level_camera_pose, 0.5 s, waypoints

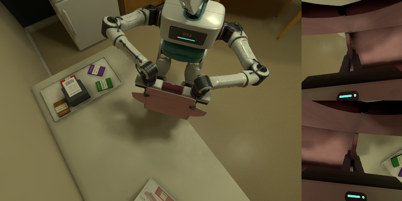R 2 909 408, 0 100 0, -96 0 28, 9. L 224 909 345, 0 100 0, -96 0 27, 9. Base. Camera 1808, 1 92 38, 100 -1 0
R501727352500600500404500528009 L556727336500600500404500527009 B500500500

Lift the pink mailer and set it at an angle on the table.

R502742352500600500404500528000 L557742337500600500404500527000
